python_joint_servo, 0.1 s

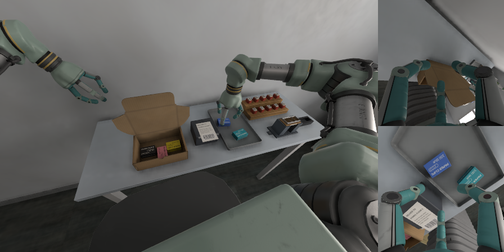R joints 104 62 -106 109 -119 102 4, 457 -356 114, 2 -3 -100, -98 -18 -1, 74, tips 0 -45 147, 39 22 147, -39 23 146. L joints 96 27 -78 51 -108 113 -42, 640 162 239, 0 -45 -89, 83 -49 25, 50, tips 0 33 147, 29 -16 147, -28 -16 147. Torso joints 314. Base. Head -20 48. Camera 100 -29 547, 62 -23 -75, -35 -94 0
right.servo_j([1.815, 1.079, -1.856, 1.903, -2.079, 1.781, 0.076])
right.gripper.move(0.074)
right.move_thumb(0.000, -0.045, 0.147)
right.move_index(0.039, 0.022, 0.147)
right.move_middle(-0.039, 0.023, 0.146)
left.servo_j([1.682, 0.465, -1.360, 0.896, -1.886, 1.979, -0.740])
left.gripper.move(0.050)
left.move_thumb(0.000, 0.033, 0.147)
left.move_index(0.029, -0.016, 0.147)
left.move_middle(-0.028, -0.016, 0.147)
torso.move(0.314)
base.move(0.000, 0.000, 0.000)
head.move(-0.356, 0.837)

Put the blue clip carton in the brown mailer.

right.servo_j([1.743, 1.064, -1.872, 1.657, -2.025, 1.696, -0.160])
right.move_index(0.038, 0.023, 0.147)
right.move_middle(-0.039, 0.022, 0.147)
left.move_index(0.029, -0.017, 0.147)
left.move_middle(-0.029, -0.017, 0.147)
